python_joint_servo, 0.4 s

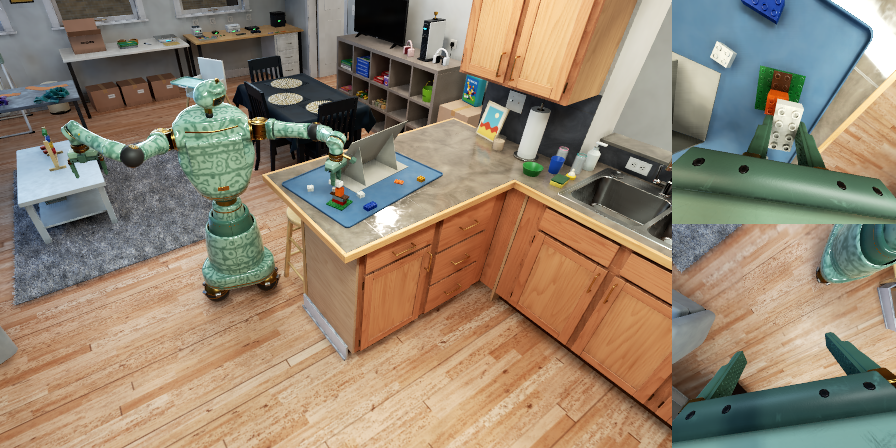R joints 111 13 68 114 25 129 2, 208 -568 181, 0 0 -100, 0 100 0, 110. L joints 105 62 -80 64 -143 133 -10, 531 520 132, 0 -1 -100, 60 -80 0, 31. Torso joints 284. Base. Camera 2072 34 1098, -76 24 -60, 30 95 0
right.servo_j([1.929, 0.232, 1.186, 1.986, 0.442, 2.259, 0.037])
right.gripper.move(0.110)
left.servo_j([1.832, 1.080, -1.389, 1.125, -2.492, 2.316, -0.172])
left.gripper.move(0.031)
torso.move(0.284)
base.move(0.000, 0.000, 0.000)

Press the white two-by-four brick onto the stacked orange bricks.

right.servo_j([1.928, 0.232, 1.186, 1.986, 0.443, 2.259, 0.037])
left.servo_j([1.819, 1.084, -1.380, 1.123, -2.480, 2.295, -0.165])
left.gripper.move(0.001)
base.move(0.000, 0.000, -0.001)
